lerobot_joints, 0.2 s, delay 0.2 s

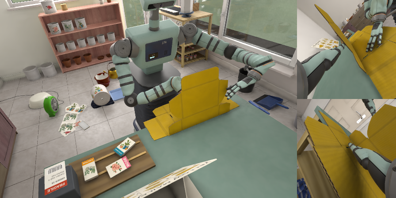R joints 41 14 -60 110 15 -92 82, 437 75 745, 26 10 -96, 89 36 28, 26, tips 47 87 63, 23 121 81, 4 130 84. L joints 61 50 -27 72 134 -96 -33, 589 209 882, 1 -21 -98, -10 97 -21, 26, tips 49 -86 63, 23 -121 81, 4 -129 86. Torso joints 174. Base. Camera 1093 -465 1467, -75 28 -60, 41 91 -9
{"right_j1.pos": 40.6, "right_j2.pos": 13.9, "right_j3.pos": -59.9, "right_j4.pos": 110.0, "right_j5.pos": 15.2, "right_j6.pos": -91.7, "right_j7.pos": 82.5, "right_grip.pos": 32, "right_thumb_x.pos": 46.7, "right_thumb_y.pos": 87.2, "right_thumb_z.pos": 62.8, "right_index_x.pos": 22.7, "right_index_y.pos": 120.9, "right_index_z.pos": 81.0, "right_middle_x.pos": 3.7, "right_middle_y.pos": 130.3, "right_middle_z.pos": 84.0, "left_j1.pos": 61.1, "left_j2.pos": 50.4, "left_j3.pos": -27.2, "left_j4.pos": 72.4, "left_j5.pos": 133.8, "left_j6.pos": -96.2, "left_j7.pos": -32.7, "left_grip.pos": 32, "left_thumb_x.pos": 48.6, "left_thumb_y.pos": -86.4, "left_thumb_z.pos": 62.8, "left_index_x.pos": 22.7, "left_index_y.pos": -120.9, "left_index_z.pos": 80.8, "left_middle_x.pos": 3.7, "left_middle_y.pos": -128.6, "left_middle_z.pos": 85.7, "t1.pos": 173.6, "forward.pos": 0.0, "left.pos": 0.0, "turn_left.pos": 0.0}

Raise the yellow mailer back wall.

{"right_j1.pos": 40.2, "right_j2.pos": 13.4, "right_j3.pos": -58.5, "right_j4.pos": 111.0, "right_j5.pos": 18.8, "right_j6.pos": -94.6, "right_j7.pos": 81.3, "right_grip.pos": 17, "right_thumb_x.pos": 46.7, "right_thumb_y.pos": 87.2, "right_thumb_z.pos": 62.8, "right_index_x.pos": 22.9, "right_index_y.pos": 113.3, "right_index_z.pos": 88.9, "right_middle_x.pos": 2.7, "right_middle_y.pos": 113.3, "right_middle_z.pos": 99.2, "left_j1.pos": 61.8, "left_j2.pos": 51.6, "left_j3.pos": -24.3, "left_j4.pos": 60.7, "left_j5.pos": 136.2, "left_j6.pos": -100.0, "left_j7.pos": -39.4, "left_grip.pos": 31, "left_thumb_x.pos": 46.8, "left_thumb_y.pos": -87.5, "left_thumb_z.pos": 63.1, "left_index_x.pos": 22.8, "left_index_y.pos": -120.8, "left_index_z.pos": 80.8, "left_middle_x.pos": 3.7, "left_middle_y.pos": -128.6, "left_middle_z.pos": 85.1, "t1.pos": 173.0, "forward.pos": 0.0, "left.pos": 0.0, "turn_left.pos": 0.0}
